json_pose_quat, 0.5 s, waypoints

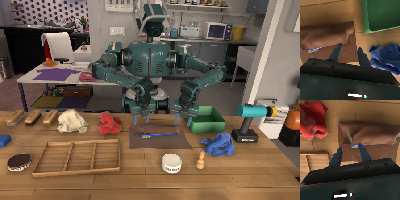R 510 -42 99, -31 -2 -95, -29 95 7, 49. L 505 159 95, -31 3 -95, 31 95 -7, 49. Base. Camera 1350 -55 604, -90 5 -43, 3 100 6
{"right": {"position": [0.510, -0.042, 0.099], "rotation": [0.156, 0.152, -0.976, -0.012], "gripper": 0.049}, "left": {"position": [0.505, 0.159, 0.095], "rotation": [0.157, -0.160, -0.974, 0.011], "gripper": 0.049}, "base": [0.000, 0.000, 0.000]}

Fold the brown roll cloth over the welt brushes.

{"right": {"position": [0.500, -0.035, 0.100], "rotation": [0.124, 0.302, -0.945, -0.010], "gripper": 0.068}, "left": {"position": [0.494, 0.158, 0.097], "rotation": [0.125, -0.308, -0.943, 0.016], "gripper": 0.068}}
